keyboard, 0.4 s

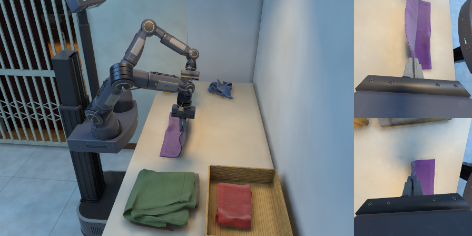R 14 808 1221, -8 100 -6, -99 -7 11, 3. L 58 800 1636, -13 78 -61, -99 -7 12, 3. Base. Camera 973, -1 52 85, 100 1 0

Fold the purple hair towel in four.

R> d34 f29 s4 x3 L> d34 f29 s4 i3 e1 l1 x1
